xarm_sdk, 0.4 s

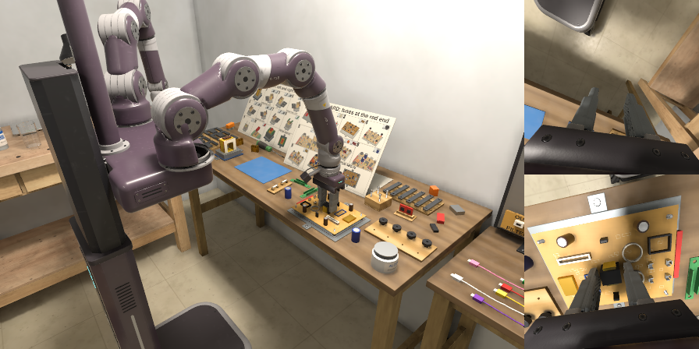R 500 -241 43, 1 0 -100, 0 100 0, 37. L 243 418 160, -1 0 -100, -29 96 0, 40. Base. Camera -228 -893 678, 52 72 -47, 80 -60 -5
right.set_servo_cartesian([500.5, -240.9, 42.9, -179.8, 0.3, 179.8])
right.set_gripper_position(338)
left.set_servo_cartesian([243.1, 417.6, 160.2, 179.8, -0.3, -163.1])
left.set_gripper_position(366)
base.move(0.0, 0.0, 0.0)

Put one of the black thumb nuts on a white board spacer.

right.set_servo_cartesian([500.2, -241.2, 90.2, -179.9, 0.3, 179.7])
left.set_servo_cartesian([242.9, 417.6, 160.3, 179.8, -0.2, -163.1])
base.move(-0.1, 0.1, 0.0)
